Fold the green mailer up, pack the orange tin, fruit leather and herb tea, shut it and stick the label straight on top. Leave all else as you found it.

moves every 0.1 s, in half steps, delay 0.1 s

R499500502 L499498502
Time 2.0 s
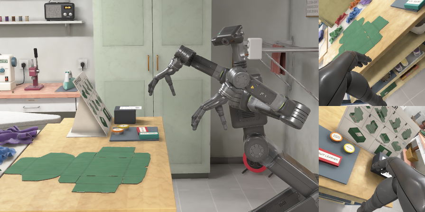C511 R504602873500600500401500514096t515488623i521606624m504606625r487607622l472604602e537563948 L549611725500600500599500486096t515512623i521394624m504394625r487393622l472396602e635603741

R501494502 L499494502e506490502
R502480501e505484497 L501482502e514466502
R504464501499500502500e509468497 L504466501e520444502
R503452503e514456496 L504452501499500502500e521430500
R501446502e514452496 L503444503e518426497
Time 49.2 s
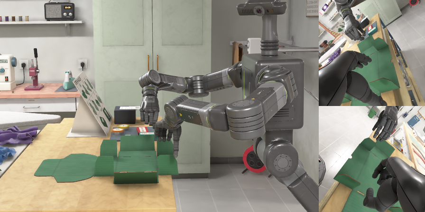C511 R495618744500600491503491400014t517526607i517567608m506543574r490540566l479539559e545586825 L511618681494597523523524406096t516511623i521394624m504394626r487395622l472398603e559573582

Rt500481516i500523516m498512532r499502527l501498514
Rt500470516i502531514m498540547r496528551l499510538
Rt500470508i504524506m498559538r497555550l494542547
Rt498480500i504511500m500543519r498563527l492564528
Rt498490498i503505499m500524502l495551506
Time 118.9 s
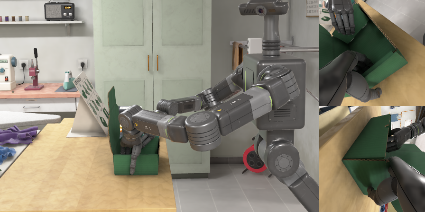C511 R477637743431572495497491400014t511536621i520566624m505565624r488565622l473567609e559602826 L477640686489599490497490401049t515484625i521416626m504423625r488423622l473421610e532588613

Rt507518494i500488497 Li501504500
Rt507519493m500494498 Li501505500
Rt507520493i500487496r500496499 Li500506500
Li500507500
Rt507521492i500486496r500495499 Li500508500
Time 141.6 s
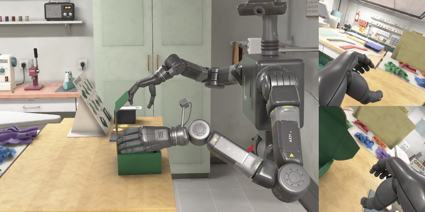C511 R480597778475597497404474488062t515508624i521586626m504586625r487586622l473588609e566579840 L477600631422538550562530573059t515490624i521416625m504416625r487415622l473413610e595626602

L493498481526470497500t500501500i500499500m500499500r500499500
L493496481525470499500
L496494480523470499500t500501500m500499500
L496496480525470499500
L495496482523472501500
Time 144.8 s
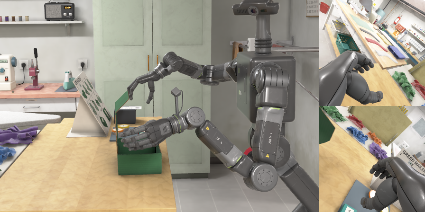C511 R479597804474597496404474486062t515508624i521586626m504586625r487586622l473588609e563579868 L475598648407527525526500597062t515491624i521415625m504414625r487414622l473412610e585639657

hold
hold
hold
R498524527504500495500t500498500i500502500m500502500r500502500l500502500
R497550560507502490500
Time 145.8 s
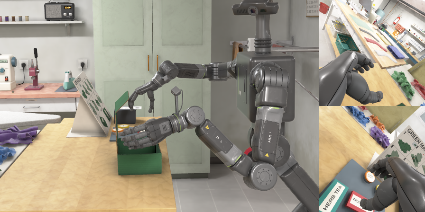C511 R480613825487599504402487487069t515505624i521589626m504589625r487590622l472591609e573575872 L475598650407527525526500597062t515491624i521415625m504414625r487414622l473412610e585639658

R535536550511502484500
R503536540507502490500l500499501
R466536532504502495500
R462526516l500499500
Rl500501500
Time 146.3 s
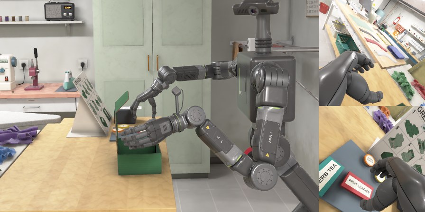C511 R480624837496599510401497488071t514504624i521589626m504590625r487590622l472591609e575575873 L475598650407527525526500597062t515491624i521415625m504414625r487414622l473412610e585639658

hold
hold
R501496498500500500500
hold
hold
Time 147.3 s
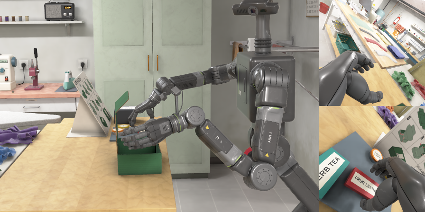C511 R480637837496599510401498488071t515504624i521589626m504590625r487590622l472592608e575579872 L475598650407527525526500597062t515491624i521415625m504414625r487414622l473412610e585639658

hold
R501498498
Rt500504500i500498500m500497500r500498500l500495501
Rt500507500i500496500m500495500r500496500l500493501
Ri500496500m500495500r500496500l500493501
Rt500506500i500496500m500495500r500495500l500495500
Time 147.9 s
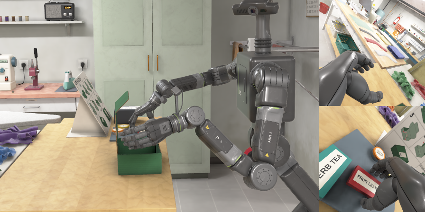C511 R480639837496599510401497488063t515508624i521587626m504586625r487587622l472586609e575580872 L475598650407527525526500597062t515491624i521415625m504414625r487414622l473412610e585639658

Rt500505500i500496500m500495500r500495500l500495500
Rt500504500i500495500m500495500r500495500l500496500
Rt500504500i500495500m500495500r500495500l500495500
Rt500504500i500495500m500495500r500495500l500495500
Rt500504500i500495500m500495500r500495500l500495500
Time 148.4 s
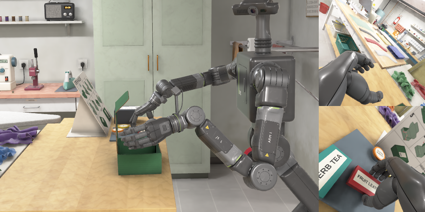C511 R480639837496599510401497488050t515515624i521580626m504579625r487580622l472579609e575580872 L475598650407527525526500597062t515491624i521415625m504414625r487414622l473412610e585639658

Rt500499500i500495500m500500501r500495500l500495500
Ri500498500m500501500r500495500l500495500
Rt500505500m500499500r500496500l500499500
R501496498t501509499i500498499m500498499r500499500
R501486496t501508499r500498499
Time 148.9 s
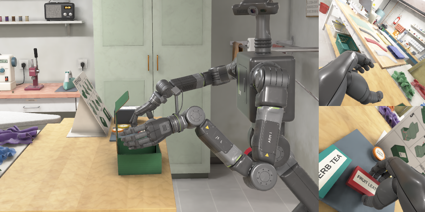C511 R480639837496599510401497488048t515514624i521577626m504577626r487575622l472573609e575580872 L475598650407527525526500597062t515491624i521415625m504414625r487414622l473412610e585639658

R502468494t500507499i500496499m500497499
R503444488i500495500
R507430483m500498500l500499500
R506448487
Rt499507500
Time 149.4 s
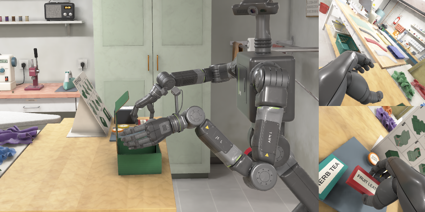C511 R481628835496599510401497488046t516515624i521576626m504576625r487574621l472573609e575577872 L475598650407527525526500597062t515491624i521415625m504414625r487414622l473412610e585639658

R501498498
hold
hold
R498488451
R497480405e452534479
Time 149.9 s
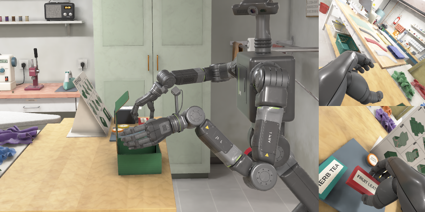C511 R481627834496599510401498489046t515515625i521576626m504576625r487574621l472573609e575576872 L475598650407527525526500597062t515491624i521415625m504414625r487414622l473412610e585639658

R496474380
R496476380
R496476380
R495476384
R497476382
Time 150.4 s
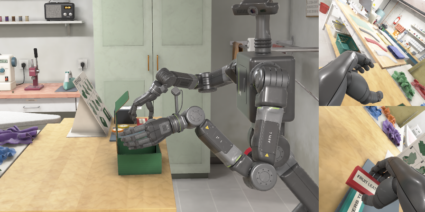C511 R480622804496599510401497489046t515515625i521576626m504576625r487574621l472573609e559588863 L475598650407527525526500597062t515491624i521415625m504414625r487414622l473412610e585639658

R497480382
R497482382
R497486382e423516415
R499490383e431510411
R501492384e437510404
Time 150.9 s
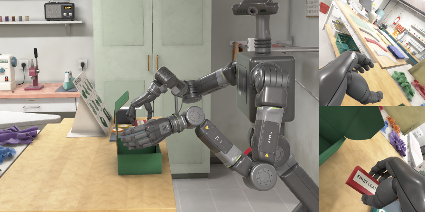C511 R480617774496599510401497489046t515515625i521576626m504576625r487574621l472573609e538596843 L475598649407527525526500597062t515491624i521415625m504414625r487414622l473412610e585639658

R501496384e444508400
R501498384
R501496384
R503498384t498507499r501499500
R502500388e468482403
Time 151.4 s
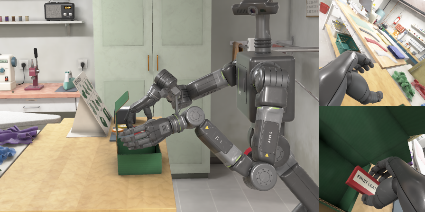C511 R480617743496599510401498489046t515515625i521576626m504576625r487574621l472573609e524597816 L475598649407527525526500597062t515491624i521415625m504414625r487414622l473412610e585639658

R502510396e473472415
R498540422e491494439
R498572451e509524463
R500590479e518540489
R501584496t501508499i499497499e518538501
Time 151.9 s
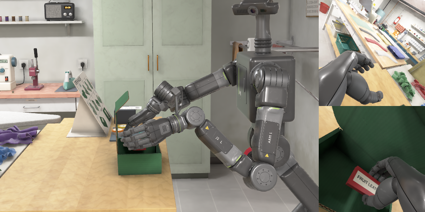C511 R480628722496599511401498489046t514515624i521576626m504576625r488575622l472573609e520596797 L475598649407527525526500597062t515491624i521415625m504414625r487414622l473412610e585639658

R501566502
R501546502
R501522502
hold
hold
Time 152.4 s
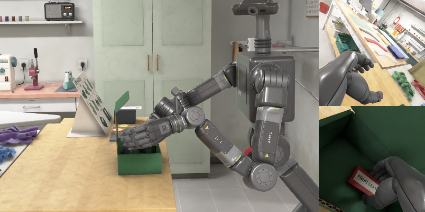C511 R480641722496599510401497488046t515515624i521576625m504576625r488575622l472573609e523603797 L475598649407527525526500597062t515491624i521415625m504414625r487414622l473412610e585639658

hold
Rt500503500i500498500m500499500r500499500
Rt500499500i500499500m500499500r500499500
Ri500501500m500501500r500501500l500501500
Rt500499500i500502500m500502500r500502500l500502500
Rt500498500i500503500m500503500r500503500l500503500
Rt500497500i500503500m500503500r500503500l500504500
Rt500496500i500504500m500505500r500507500l500509500
Rt500498500l501507500
Rl501506500
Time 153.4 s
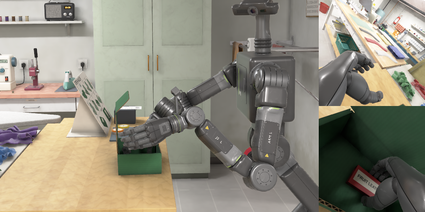C511 R480641722496599510401497488055t515511624i521581625m504582625r488581622l472581609e524603797 L475598649407527525526500597062t515491624i521415625m504414625r487414622l473412610e585639658

Ri500501500l500504500
R501480502i500501500
R503448503
R503418509t500499500i500502500m500501500r500501500l500501500
R505406518500498500500e480458511
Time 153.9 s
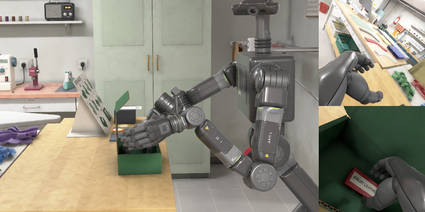C511 R480634722496599510401497489057t515510624i521583625m504583625r488584622l472586609e523601797 L475598649407527525526500597062t515491624i521415625m504414625r487414622l473412610e585639658

R505416539502492501500t500498500i500502500m500502500r500502500l500502500e483460535
R505440568502484501500e494472569
R506466593504478501500t500497500i500503500m500503500r500503500l500502500
R504482607504474501500
R504490612504470501500t500497500i500503500m500503500r500503500l500502499
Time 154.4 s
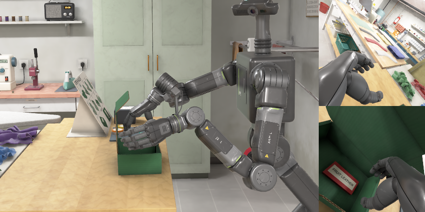C511 R481618737494599511403496476063t515508624i521586625m504586625r488587622l472589609e520594810 L475598649407527525526500597062t515491624i521415625m504414625r487414622l473412610e585639658

R502492613504470501500
R498494612504472501500t500497500i500503500m500503500r500503500l500503499
R492496610502474501500e563474611
R485496608502476501500
R476498608504478501500
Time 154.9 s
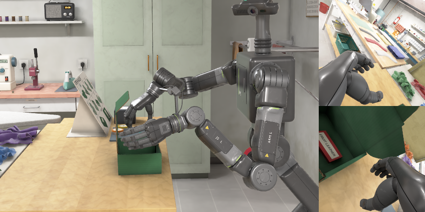C511 R479617767489599512412496452070t515504624i521590625m504590625r488590622l472591608e533590841 L475598649407527525526500597062t515491624i521415625m504414625r487414622l473412610e585639658

R469502605504480501500
R461504603501482502500
R455504601501482502500
R453504603502482501500
R453506603502482501500
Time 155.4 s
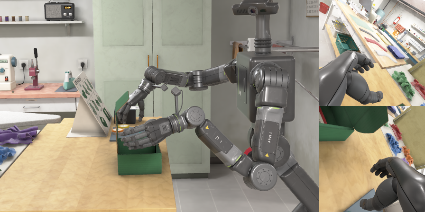C511 R468618796486598512423497436071t515504624i521590625m504590625r488591622l472592608e549583859 L475598650407527525526500597062t515491624i521415625m504414625r487414622l473412610e585639658

R455506603503482503500
R455506601503484503500
R453504601504484501500
R454510599504484501500
R457522596
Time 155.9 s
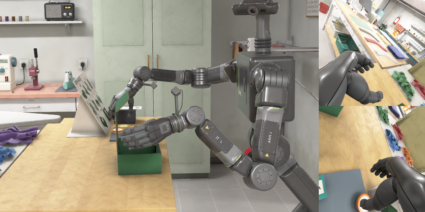C511 R457620821484598511432497426071t515504624i521590625m504590625r488591622l472592608e551582861 L475598650407527525526500597062t515491624i521415625m504414625r487414622l473412610e585639658

R469524576501494502500e488500492
R485512537
hold
hold
hold
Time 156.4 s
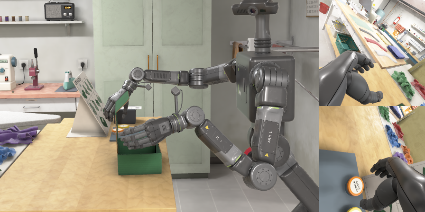C511 R451624833482598511436497423071t515504624i521590625m504590625r488591622l472592608e549582859 L475598650407527525526500597062t515491624i521415625m504414625r487414622l473412610e585639658

hold
hold
hold
R502496499
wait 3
R502540499
R502578499
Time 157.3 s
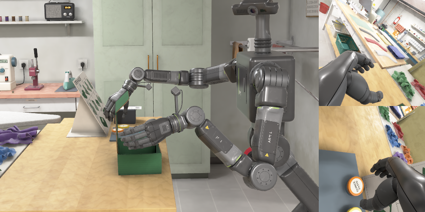C511 R451624833482598511436497424071t515504624i521590625m504590625r488591622l472592608e549582859 L475598650407527525526500597062t515491624i521415625m504414625r487414622l473412610e585639658

R502582499
R500552500
R501526498
hold
hold
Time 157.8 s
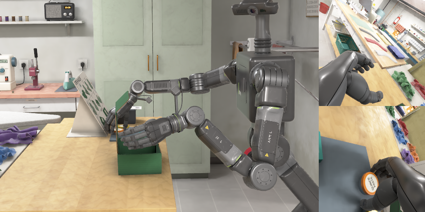C511 R451639833482598511436497424071t515504624i521590625m504590625r488591622l472592608e549588857 L475598650407527525526500597062t515491624i521415625m504414625r487414622l473412610e585639658

Rt500503500i500497500m500497500r500498500l500497501
Rt500505500i500494500m500495500r500496500l500495501
Rt500505500r500495500
Rt500505500i500494500m500495500r500495500l500495500
Rt500504500i500495500m500495500r500495500l500495500
Rt500504500i500495500m500495500r500495500l500495500
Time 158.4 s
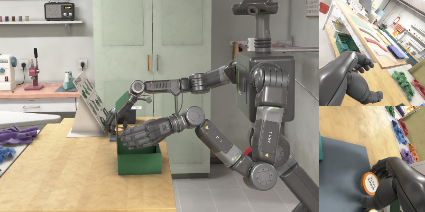C511 R451639833482598511436497424060t515509624i521584625m504585625r488586622l473586609e549588857 L475598650407527525526500597062t515491624i521415625m504414625r487414622l473412610e585639658

Rt500504500i500495500m500495500r500495500l500495500
Rt500504500i500495500m500495500r500495500l500496500
Rt500499500i500501500m500495500r500495500l500496500
Ri500501500m500495500r500495500l500495500
Rt500503500i500499500m500500499r500495500
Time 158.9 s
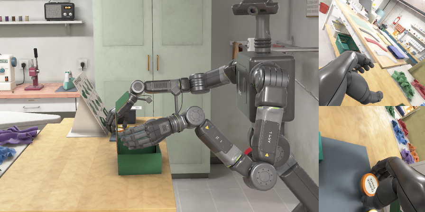C511 R451639833482598511436497424051t515512624i521579625m504577626r488578622l473578609e549588857 L475598650407527525526500597062t515491624i521415625m504414625r487414622l473412610e585639658

Rt501509500i500495500m500500499
Rt501514499i500493500m500499500
Rm500497500
R501494498t500512498i500492499m500495499r500498500l500499500
R503482497i500491499m501494499l500498500
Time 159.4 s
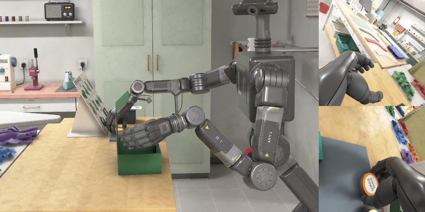C511 R451639833482598511436497424049t515515624i521579626m504578626r488573622l473575609e549588857 L475598650407527525526500597062t515491624i521415625m504414625r487414622l473412610e585639658

R504466495t500511499
R505444489
R507432483
R508448486
hold
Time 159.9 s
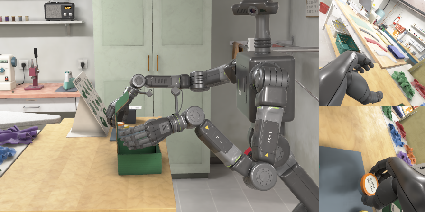C511 R452630831482598511436497424048t515514624i522578626m504577626r488571622l473573609e550585859 L475598650407527525526500597062t515491624i521415625m504414625r487414622l473412610e585639658

hold
hold
hold
R521490456500508500500
R540482414500514500500
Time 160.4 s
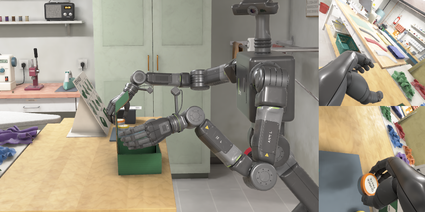C511 R453627830482598511435497424048t515514624i522578626m504577626r488571622l473573609e550584860 L475598650407527525526500597062t515491624i521415625m504414625r487414622l473412610e585639658

R553478393500518500500e513488512
R553478393500518500500
R553478393500518500500
R550480394499518498500
R550478394499518498500
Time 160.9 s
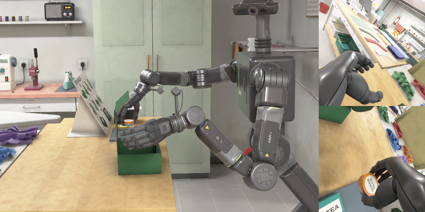C511 R466622803484598515424497435048t515514624i522578626m504577626r488571622l473573609e552582861 L475598650407527525526500597062t515491624i521415625m504414625r487414622l473412610e585639658

R548478393498518499500
R545480392500518500500
R541484391500518500500
R532488391500516500500t502513499i499493499m500496499
R525490388500514500500e431516417
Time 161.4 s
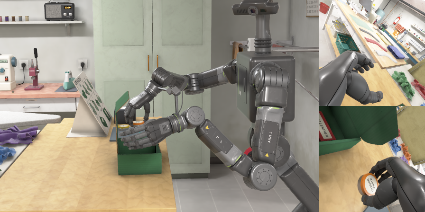C511 R478618776487598516415497448048t515514624i522578626m504577626r488571622l473573609e541587851 L475598650407527525526500597062t515491624i521415625m504414625r487414622l473412610e585639658

R515492386501512498500e428510404
R509494384501512498500e433510395
R506496383500512500500e442510387
R501498384500512500500t500512498i499492499e451506383
R501498385500510500500e460502382
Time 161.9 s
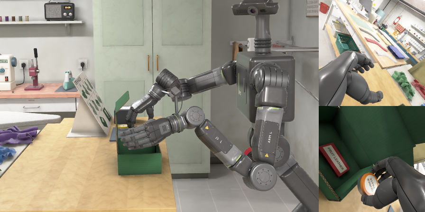C511 R481617746489598518409498458048t516514625i521578626m504577626r488571622l473573609e524591825 L475598649407527525526500597062t515491624i521415625m504414625r487414622l473412610e585639658

R503498386499510502500e469498380
R503496386499510502500e479494381
R503498384500510500500e488490380
R503500386500510500500e495484382
R502510394499510502500t499512499i500492499e497466397
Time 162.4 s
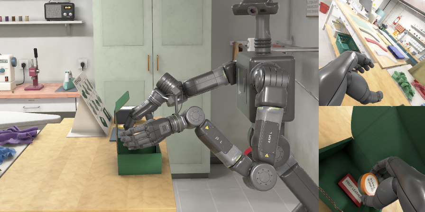C511 R481617715491598519406498467048t516514624i521578626m504577626r488571622l473573609e517590794 L475598649407527525526500597062t515491624i521415625m504414625r487414622l473412610e585639658

R501540421498506501500e497462432
R497572453e498474464
R496588484e502504486
R501586498e507526496
R501566504
